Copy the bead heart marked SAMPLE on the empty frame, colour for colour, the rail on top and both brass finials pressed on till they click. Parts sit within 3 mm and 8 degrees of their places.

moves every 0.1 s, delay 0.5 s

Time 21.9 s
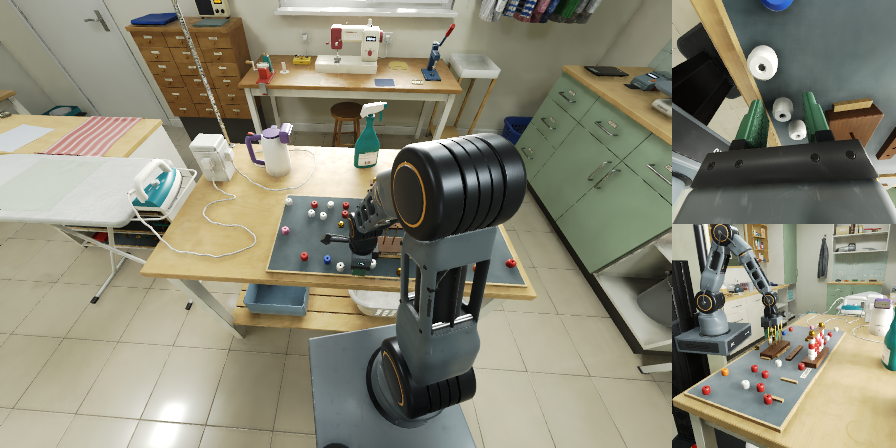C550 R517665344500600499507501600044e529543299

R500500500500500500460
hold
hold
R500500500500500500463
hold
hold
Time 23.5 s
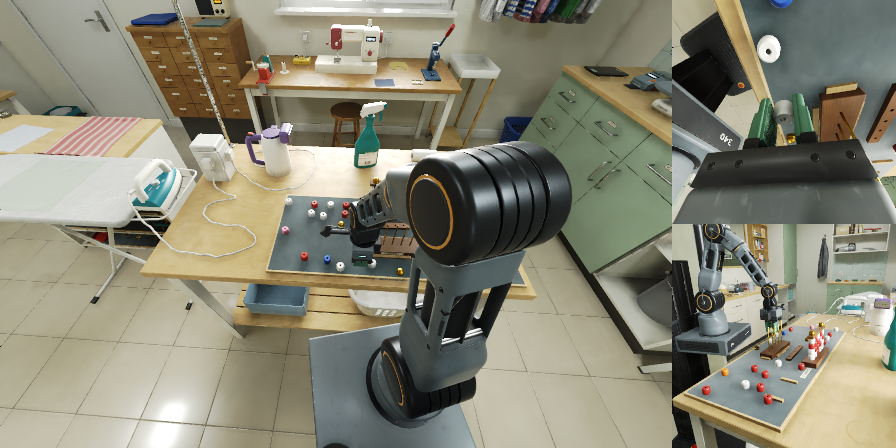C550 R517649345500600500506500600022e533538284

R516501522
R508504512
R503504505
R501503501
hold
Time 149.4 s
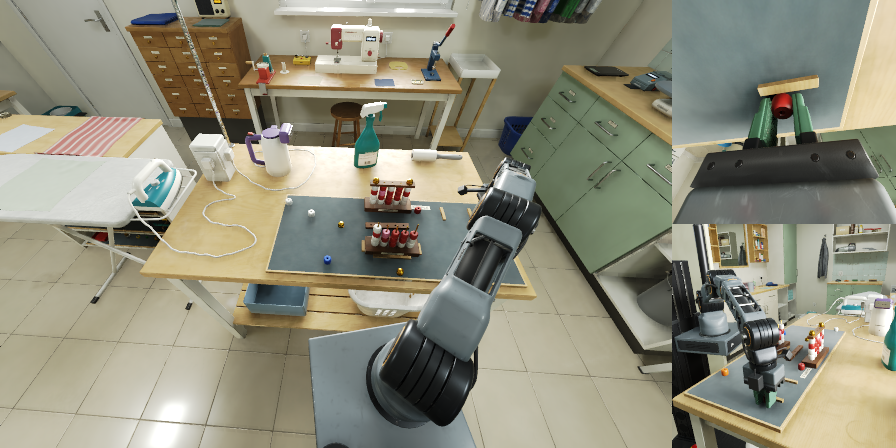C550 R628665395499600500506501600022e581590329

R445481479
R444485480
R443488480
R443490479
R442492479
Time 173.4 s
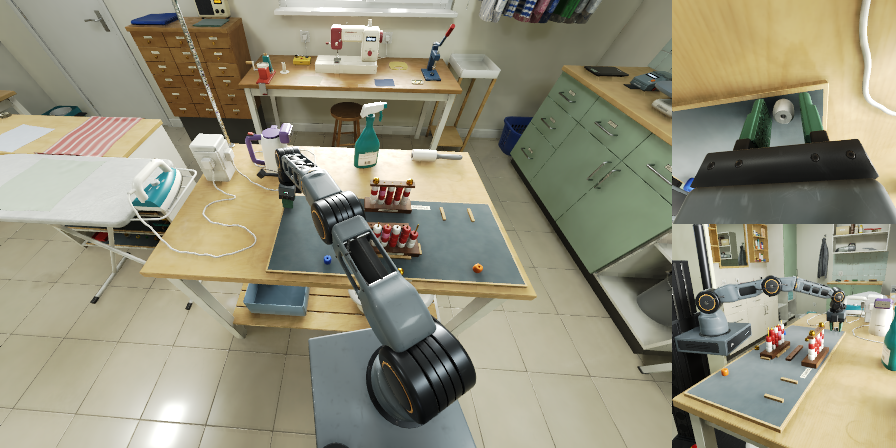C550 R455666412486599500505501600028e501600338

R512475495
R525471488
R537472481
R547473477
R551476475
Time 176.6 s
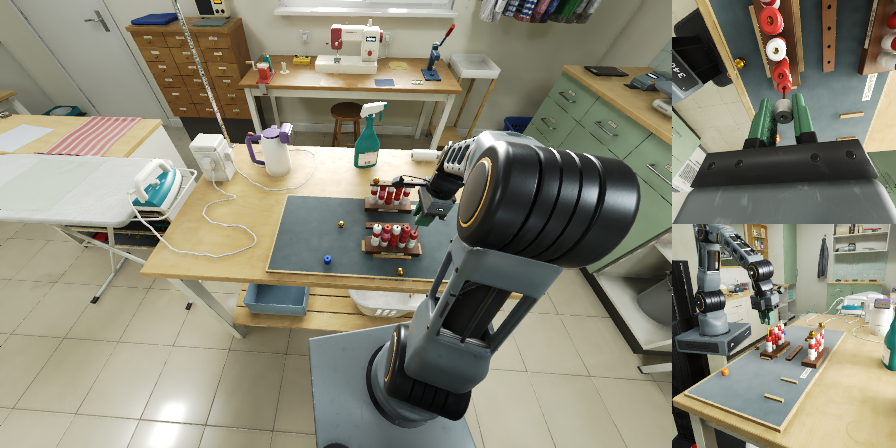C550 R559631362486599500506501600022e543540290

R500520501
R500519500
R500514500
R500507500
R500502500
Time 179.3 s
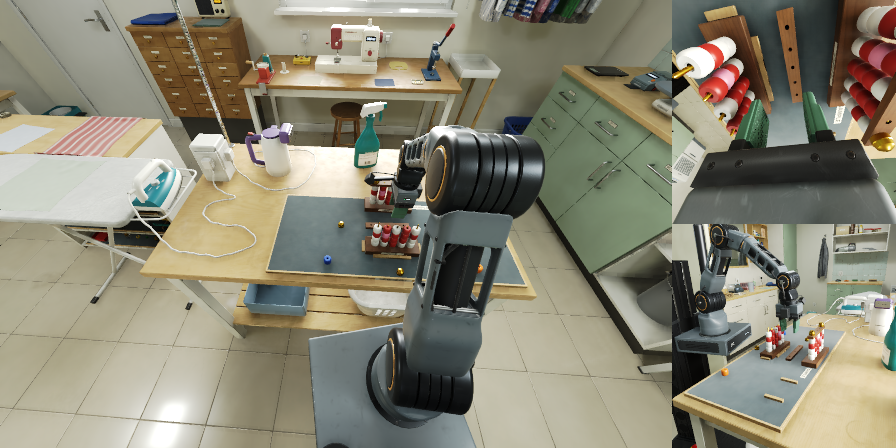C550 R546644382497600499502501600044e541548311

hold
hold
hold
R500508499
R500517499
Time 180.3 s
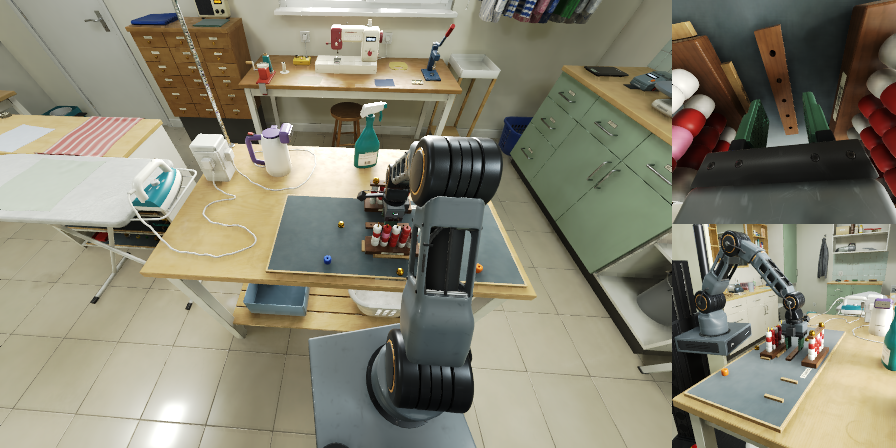C550 R544662385500600500502500600044e540555320

hold
R500500500500500500460
R500500500500500500460
R500500500500500500460
hold
hold
R500500500500500500466
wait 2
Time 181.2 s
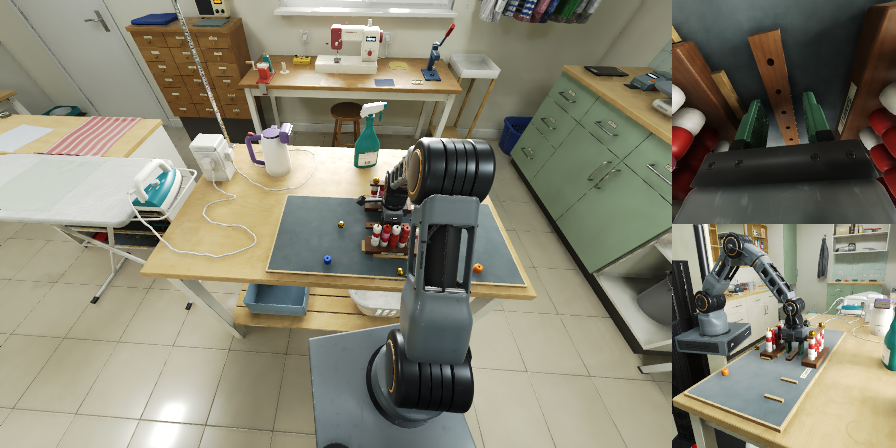C550 R544667385500600500502500600044e540557323

R500496500
R500479500
R500460498
R500447491
R501443482499502500500
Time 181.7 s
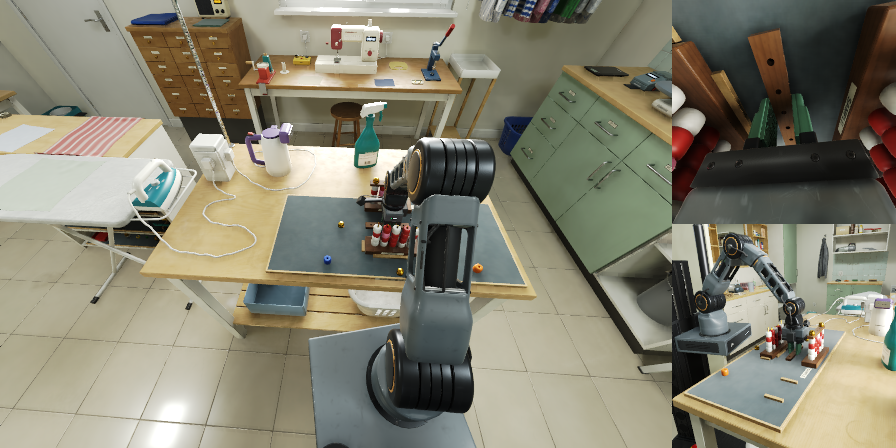C550 R544667385500600500502500600021e540557323

R501447471
R501457462499502500500
R501472462
R501487467
R501497479
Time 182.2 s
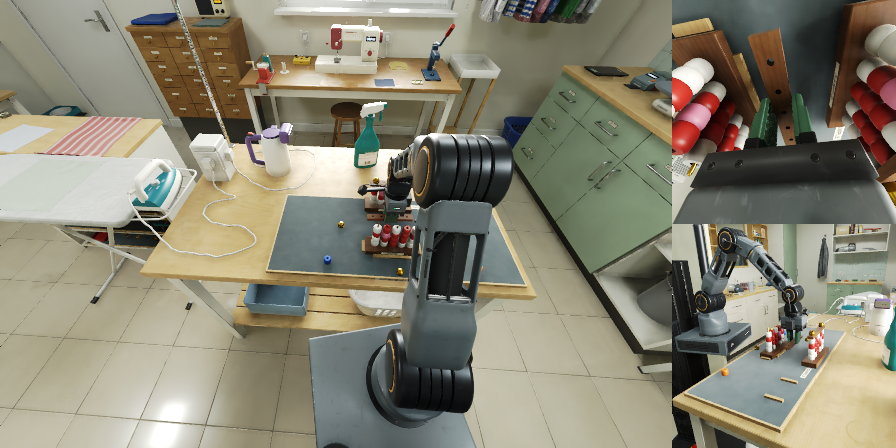C550 R544651383500600500502500600021e540550314

R500501490
R500503497
hold
hold
R500500500
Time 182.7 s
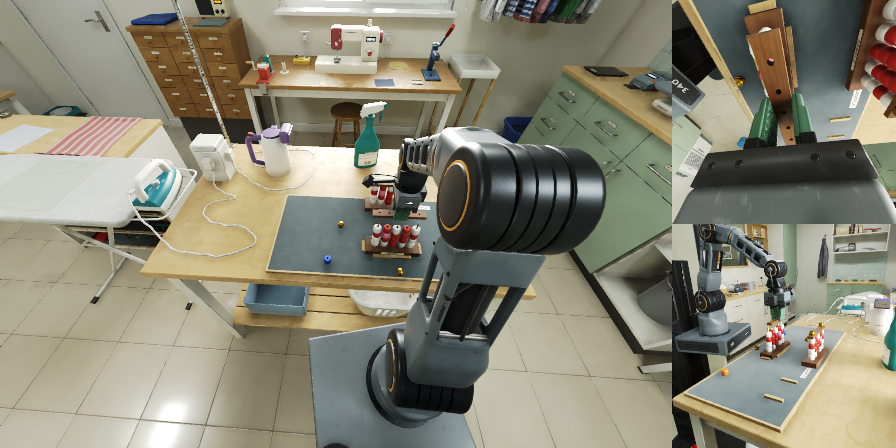C550 R545631365500600500505500600021e538540291

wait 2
R500504500500501500500
R500508500
R500509500
R500508500
R500508500
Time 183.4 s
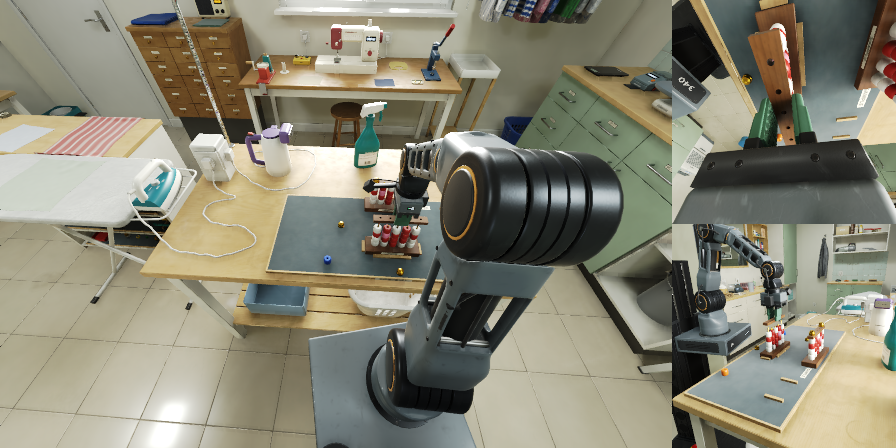C550 R545631363500600499505501600021e538539289

R500509500
R500508500
R500507500
R500504500
hold
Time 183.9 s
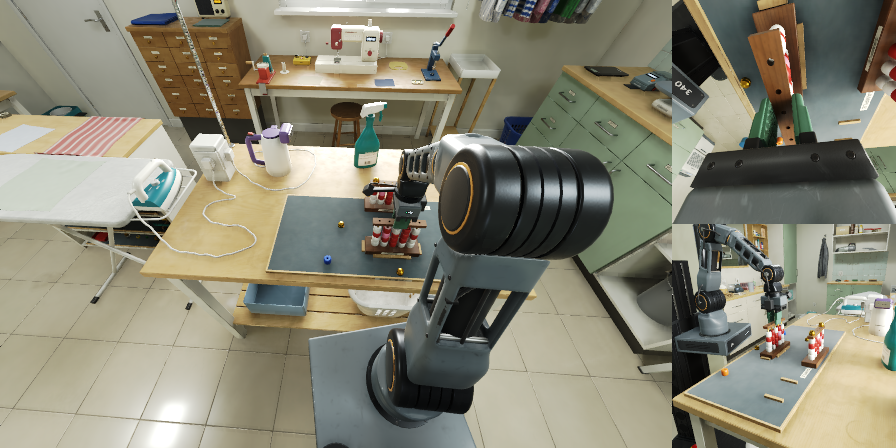C550 R545635363500600499506501600021e539540291

hold
R500500500501500500523
hold
R500500500500500500500
hold
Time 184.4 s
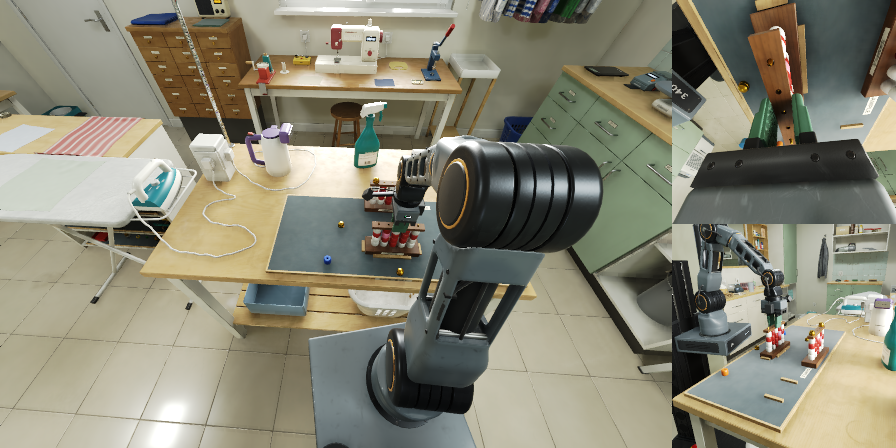C550 R545639363500600499506501600021e539540293

hold
hold
hold
hold
R500489500
R500471500
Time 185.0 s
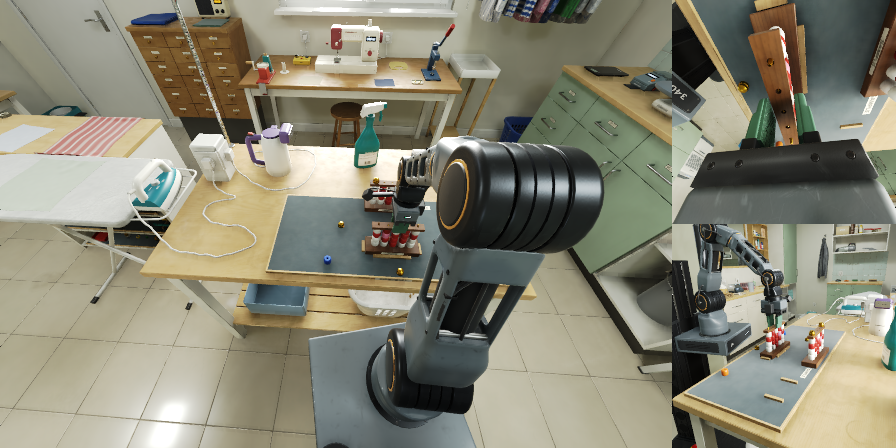C550 R545639363500600499506501600031e539540293

R501467493
R502478482
R504500471
R506526462
R506544462
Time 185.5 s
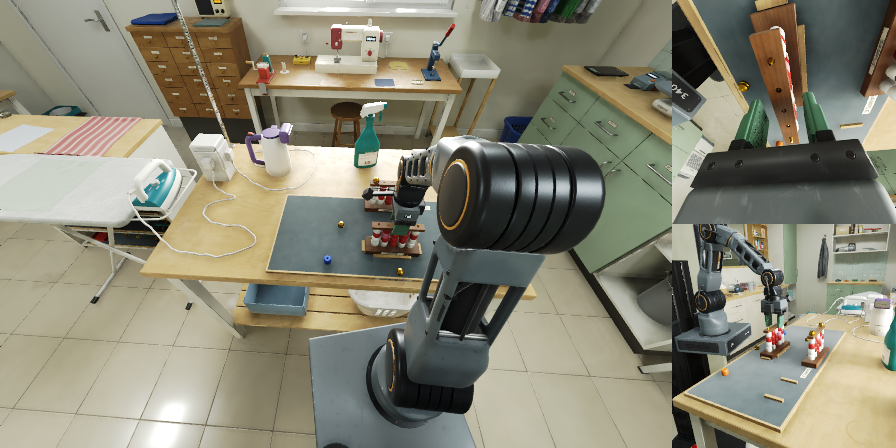C550 R545637363500600499506501600044e539540291

R505553469
R503552478
R502543488
R501529495
R500516498
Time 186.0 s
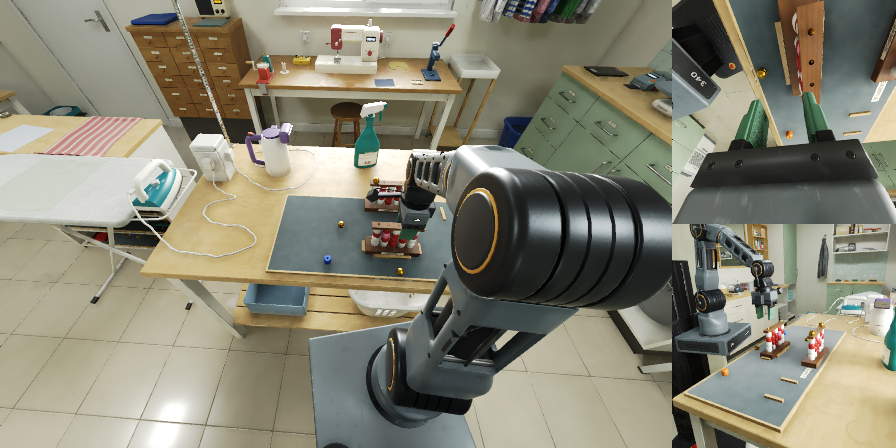C550 R547633351500600500506500600044e538537279

R500507499
R500503500
hold
hold
hold
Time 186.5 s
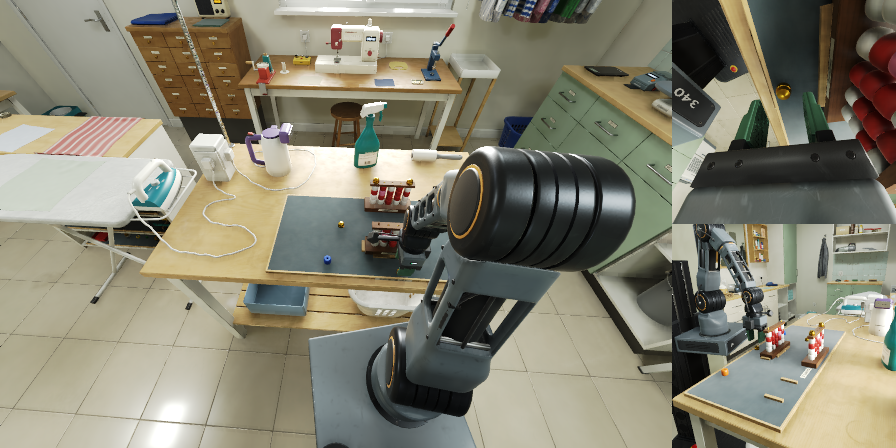C550 R548657340500600499506501600044e540539289

R500507501
R500513501
R500512500
R500508499
R500504500
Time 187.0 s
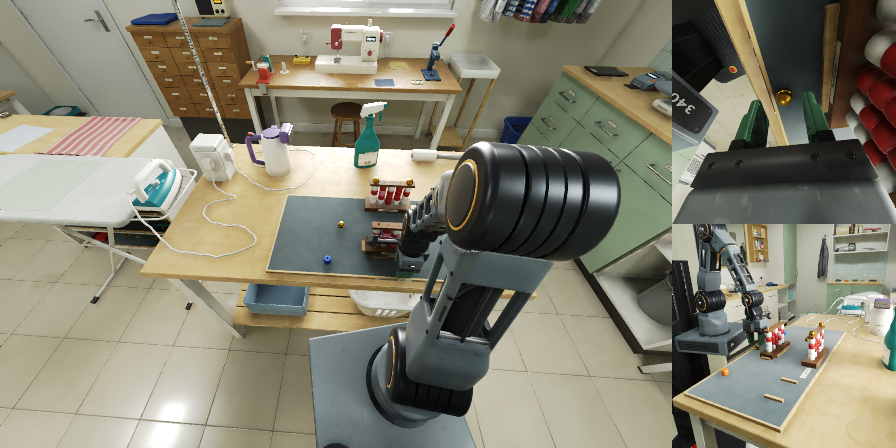C550 R548659340500600499506501600044e540540291

hold
R500500500
hold
R500500500500500500460
R500500500500500500460
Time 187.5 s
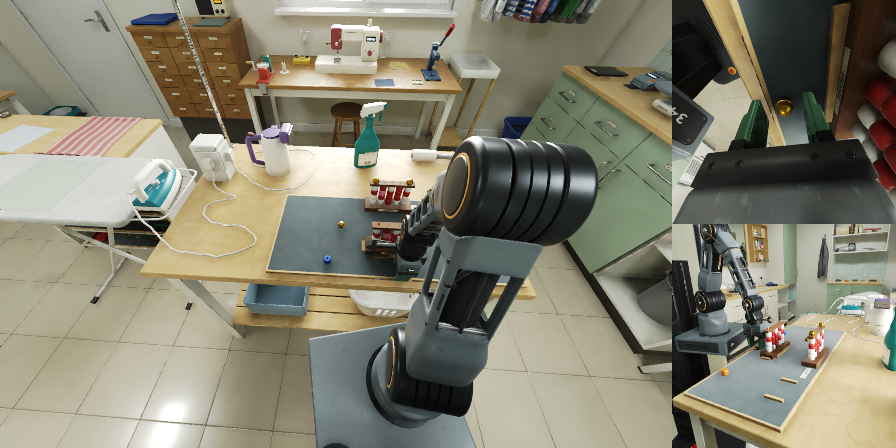C550 R548665340500600499506501600044e541541296

R500500500500500500460
hold
R500500500500500500460
R500500500500500500466
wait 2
R500497500
R500482500
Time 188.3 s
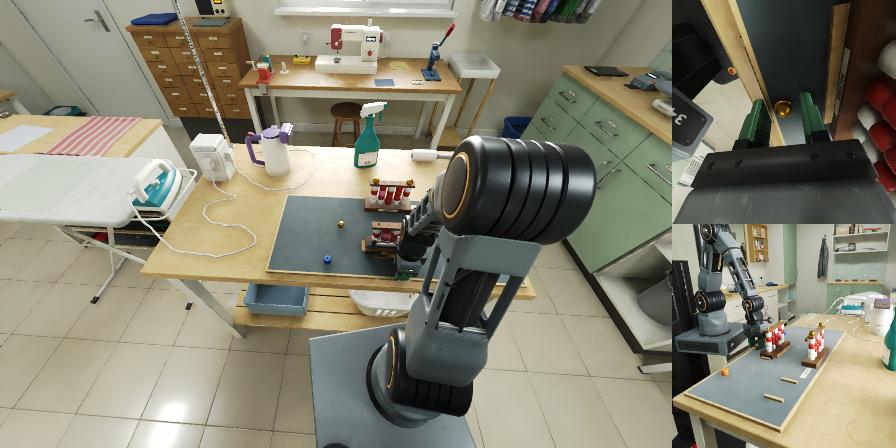C550 R548665340500600500506500600034e541542296

R499465501
R496452506
R491448513
R484452522
R478458529
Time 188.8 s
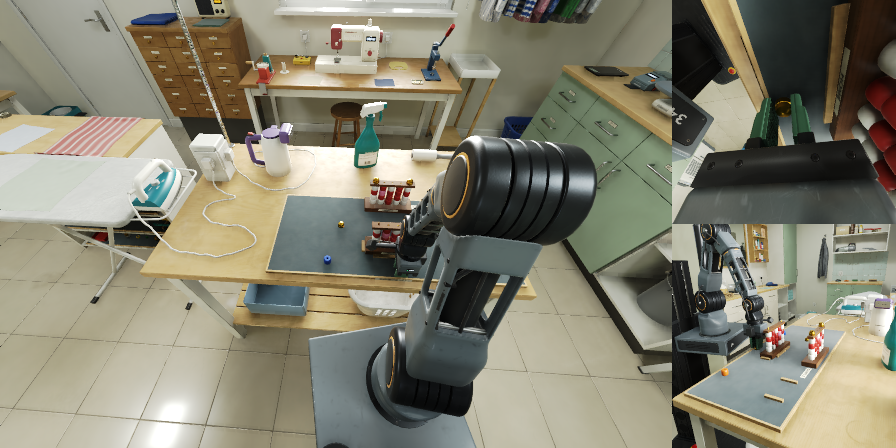C550 R548664340500600499506501600019e541541296

R474468535
R473478536
R478488530
R484496521
R491501512
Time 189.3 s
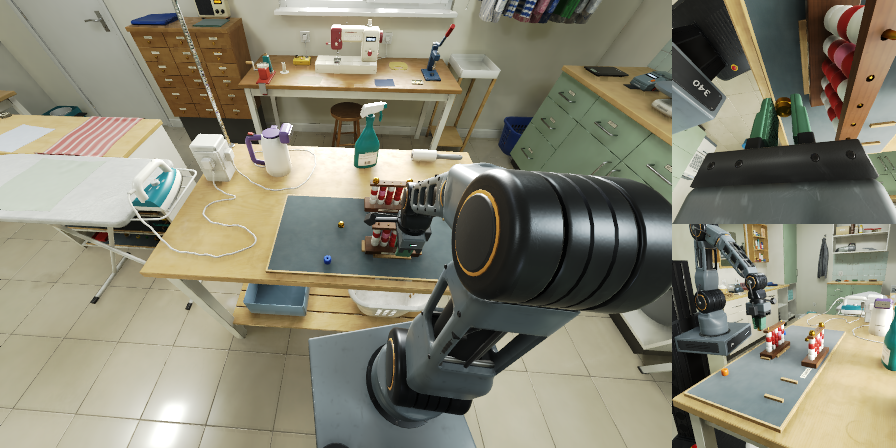C550 R544640346500600500506500600019e537537279

R496502506
R499502502
hold
hold
hold
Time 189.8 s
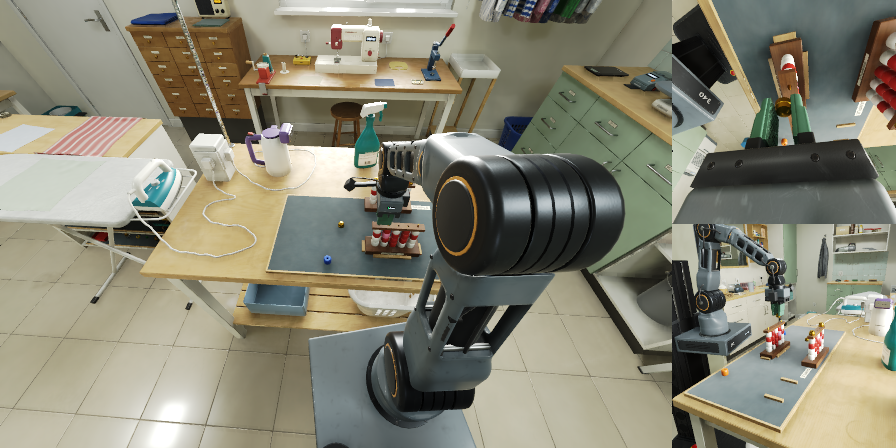C550 R532629362501600499506501600019e536539287

R500504500500500500504
R500508500
R500509500
R500507500
R500506500
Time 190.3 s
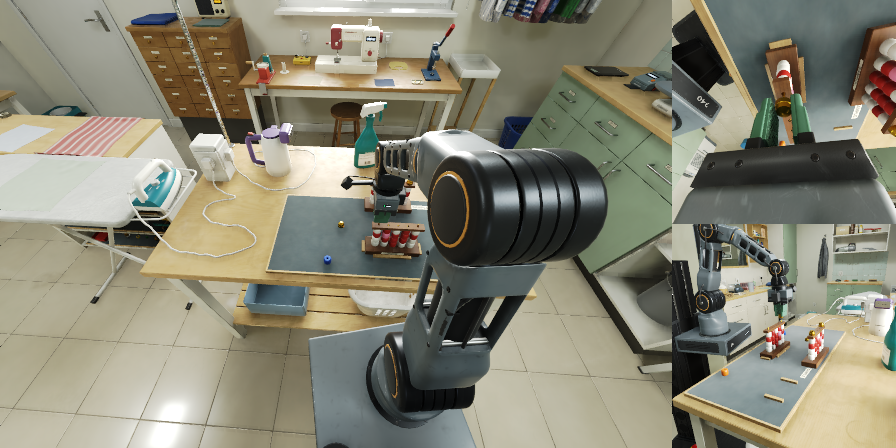C550 R531630364500600500506500600019e535539289

R500505500
R500503500
hold
hold
R500504500
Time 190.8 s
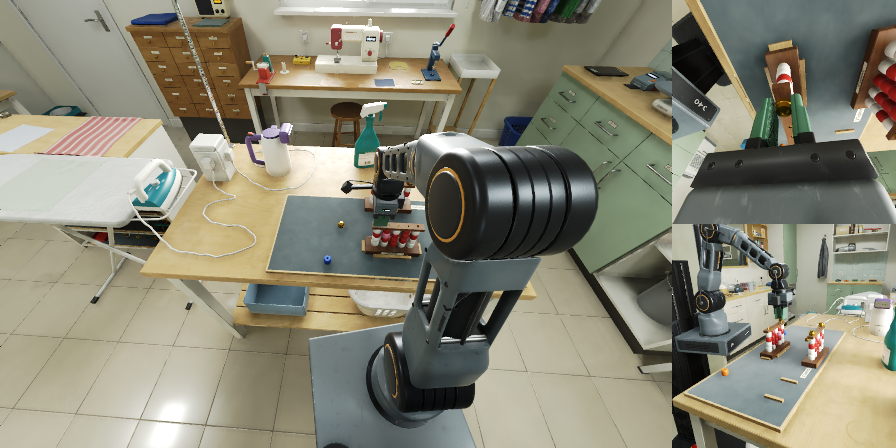C550 R531634364500600499506501600019e535540291

R500508500
R500510500
R500511500
hold
hold
R501506500
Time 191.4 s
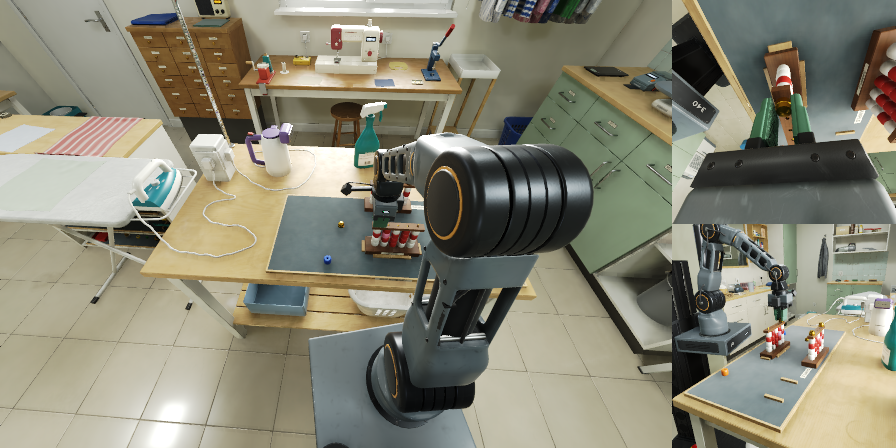C550 R531635364500600500506500600019e535540291

R501501499
R500499499
R500497500
hold
hold
hold
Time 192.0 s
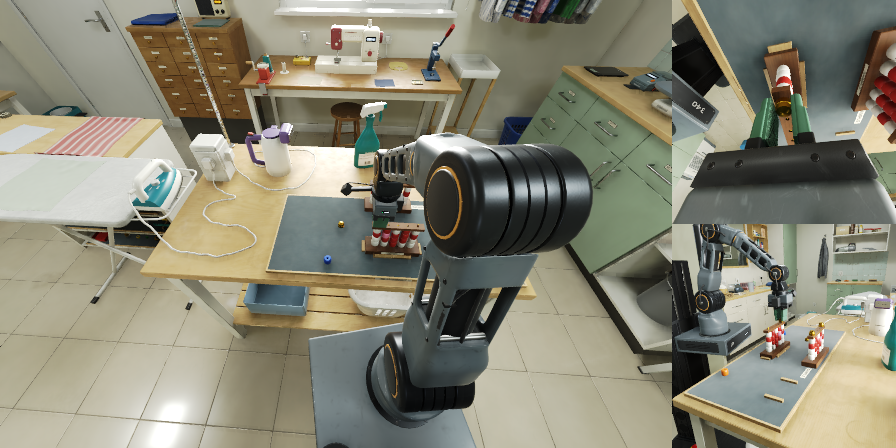C550 R531635364500600500506500600019e535540291

R500499500500500500526
hold
hold
hold
hold
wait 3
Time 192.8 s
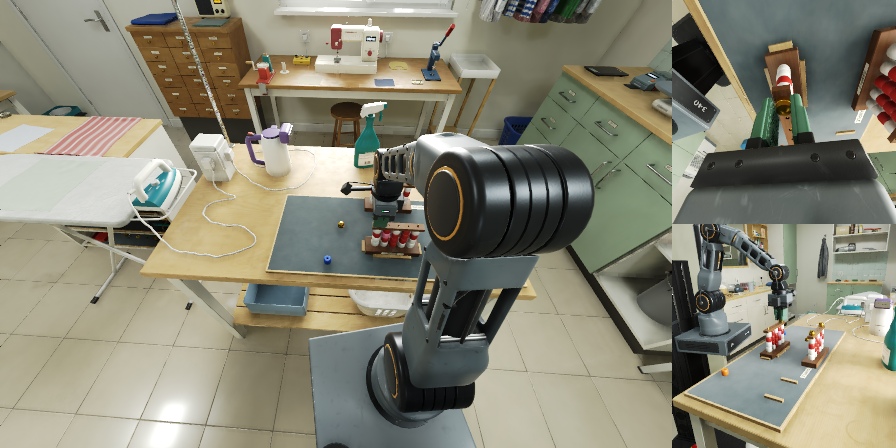C550 R531635363500600499506501600018e535540291

R500491500
R499475501
R493472505
R485484512
R478504520
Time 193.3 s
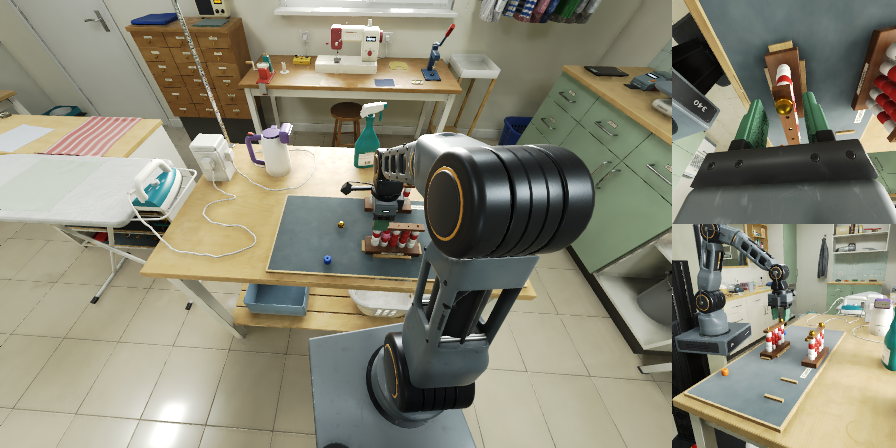C550 R531634363500600499506501600044e535540291

R472524525
R469537527
R469544526
R472546523
R475545521
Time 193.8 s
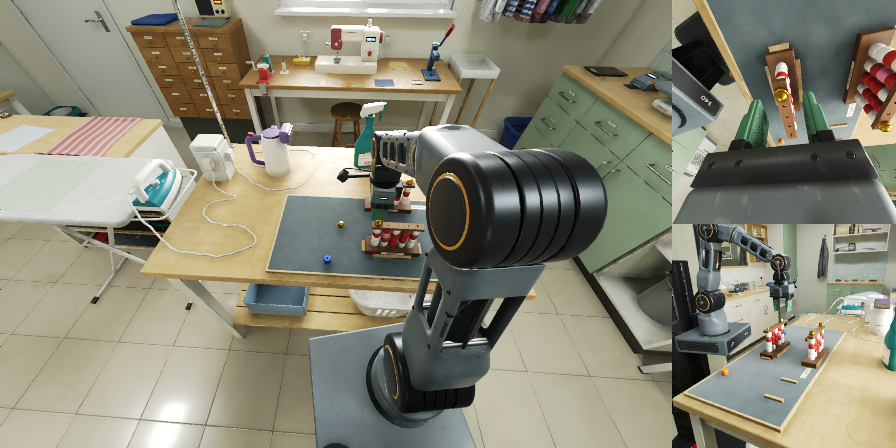C550 R527625366500600500506500600044e535539289

R480539517
R486530512
R492519507
R497511504
R499505502
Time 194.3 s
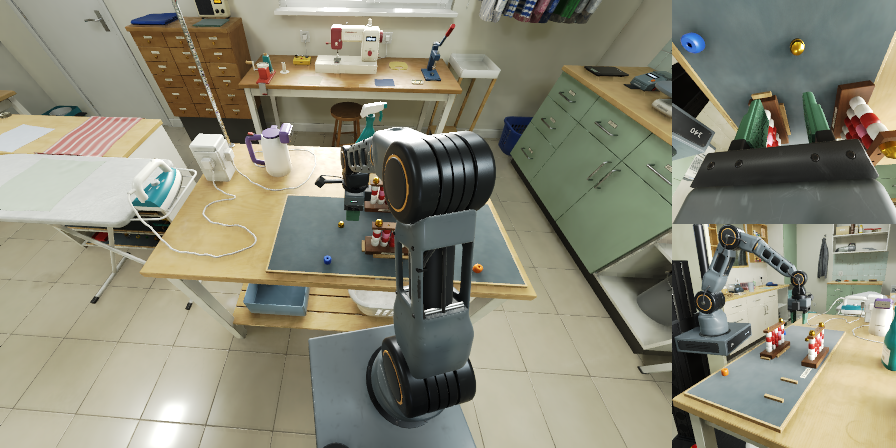C550 R510647381501600499506501600044e526551314

hold
R500501500
hold
hold
hold
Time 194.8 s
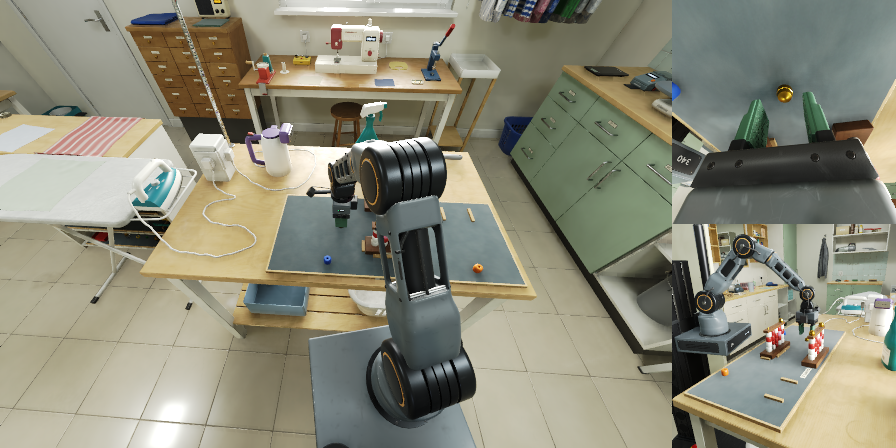C550 R504659386501600499506501600044e523557321

R500507500
R500513500
R500513500
R500509499
hold
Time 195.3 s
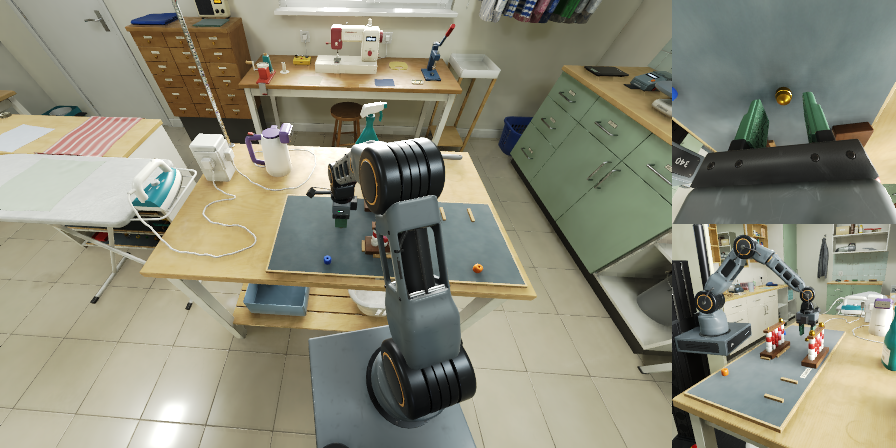C550 R504660386500600499506501600044e522557321

hold
R500500501
hold
R500500500500500500460
R500500500500500500460
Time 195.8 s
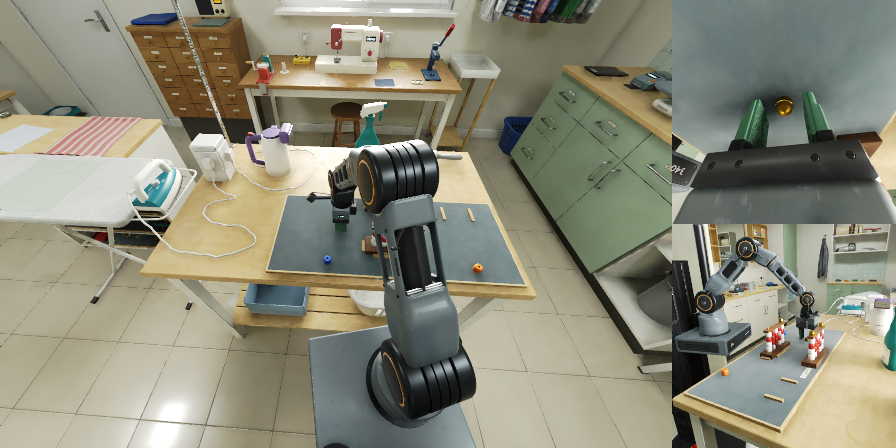C550 R504665385501600499506501600044e522559323

R500500500500500500460
hold
R500500500500500500462
hold
hold
hold
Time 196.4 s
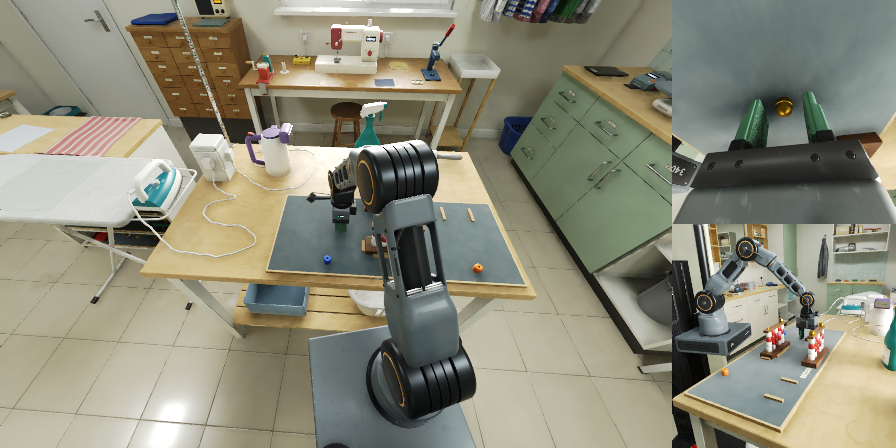C550 R504665386500600499506501600044e522560323

R500496500
R501481499
R504464498
R512453495
R520449491
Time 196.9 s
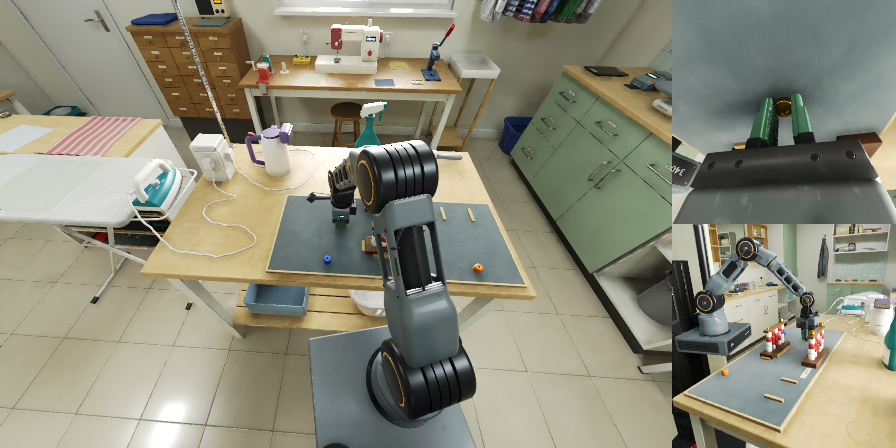C550 R504665386501600499506501600019e522560323

R530453486
R538460482
R545469480
R550477478
R553485477
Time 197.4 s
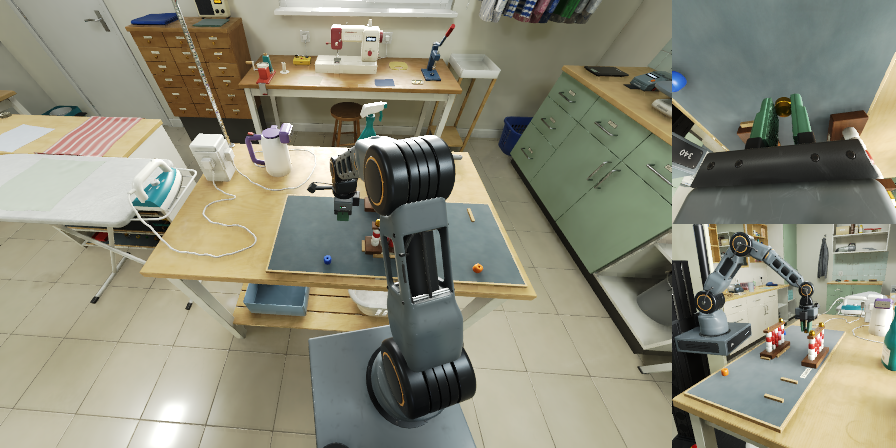C550 R508648384500600500506500600019e526550313

R553490476
R552496477
R548500479
R537503483
R526505488
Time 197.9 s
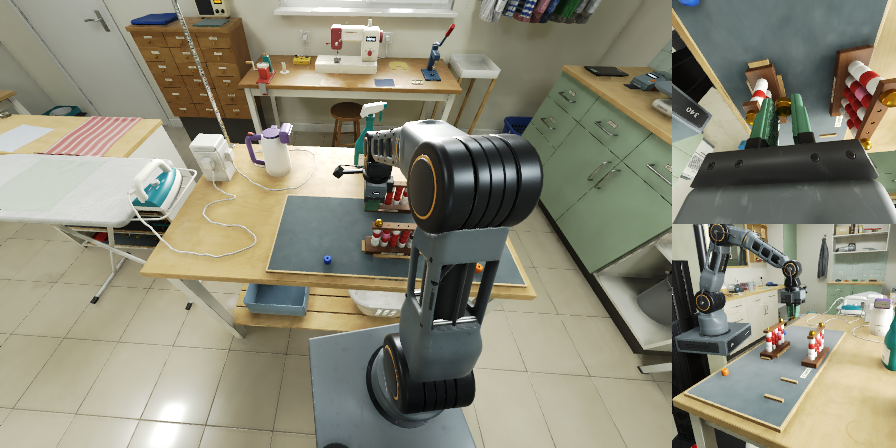C550 R528631375500600500506500600019e534542299

R515505494
R507504497
R503502499
R501501500
hold
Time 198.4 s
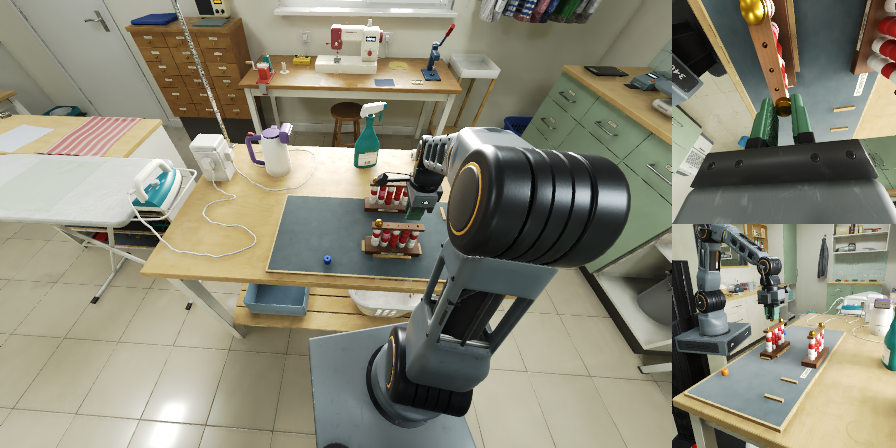C550 R556629363500600500506500600019e541539289

hold
hold
R500504500500500500504
R500508500
R500509500
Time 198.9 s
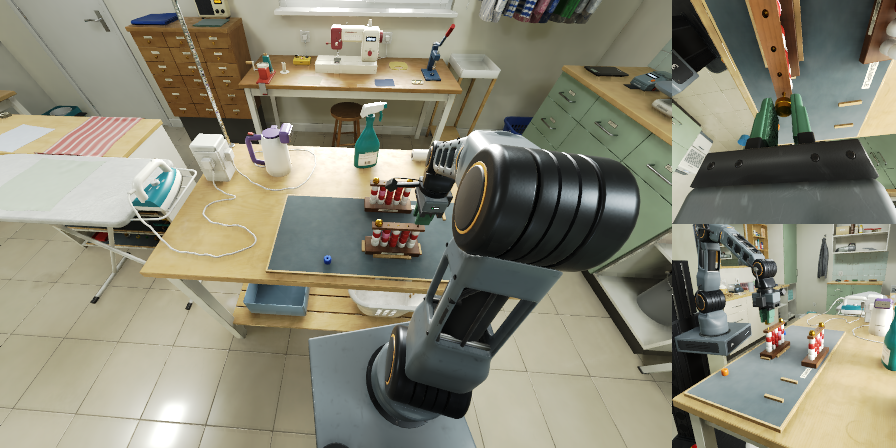C550 R559630362500600499506501600019e541539289

R500507500
R500506500
R500505500
R500503500
hold
hold
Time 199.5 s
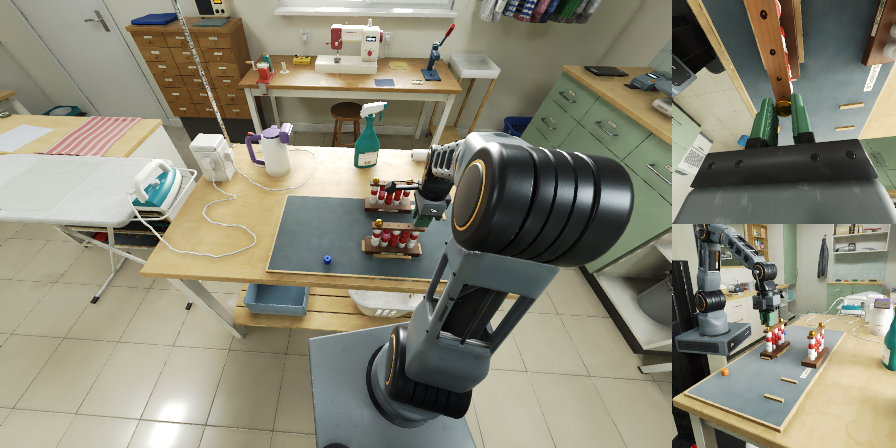C550 R559633362500600499506501600019e542540290

R500504500
R500507500
R500510500
R500511500
R500511500
hold
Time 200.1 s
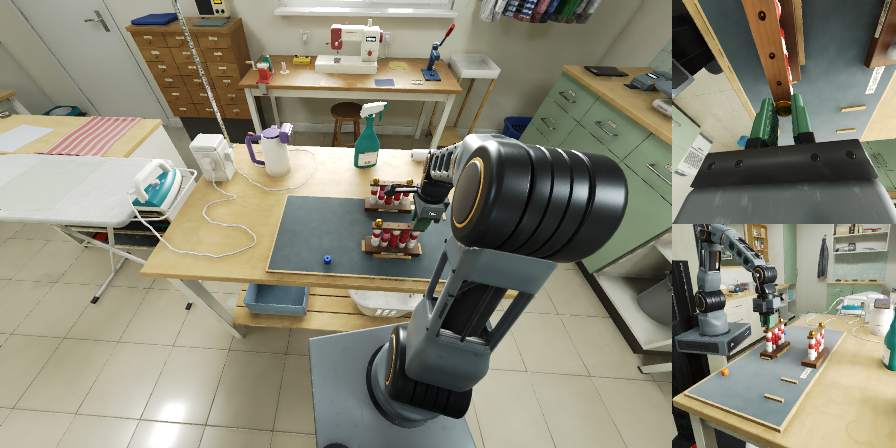C550 R559635362500600499506501600019e542540291

R500506500
R500501500
R500499500
R500497500
hold
